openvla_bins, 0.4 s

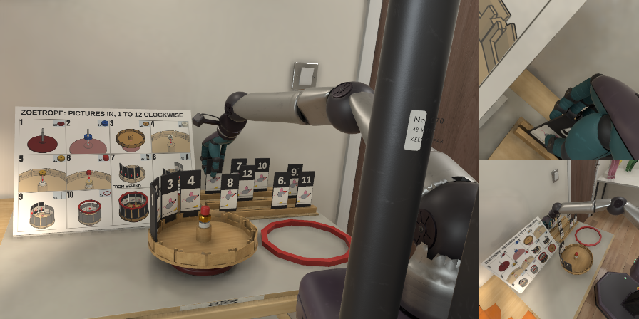R -83 35 1235, -8 96 26, -47 -27 84, 17, tips 15 31 124, 21 63 125, 4 63 126, -12 63 122, -27 65 110. Base. Camera 460, 8 -96 -26

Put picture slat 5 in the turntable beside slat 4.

127 143 132 128 128 128 45 128 128 128 128 128 128 128 128 128 128 128 128 128 128 128 128 128 128
